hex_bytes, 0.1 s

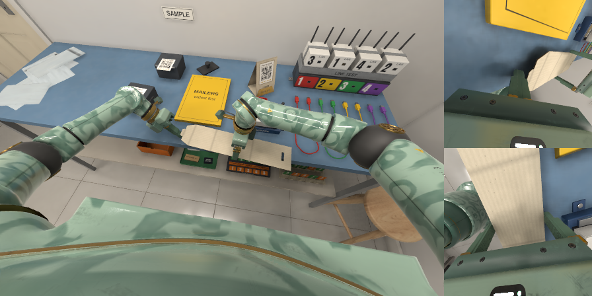R 62 538 319, -5 100 4, 24 -2 97, 103. L -174 548 372, 63 76 -15, 75 -64 -17, 0. Base. Camera 1365, 0 87 49, 100 0 0

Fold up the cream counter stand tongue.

8008038217FD7CD7FE171800800800800800800FFF800800800
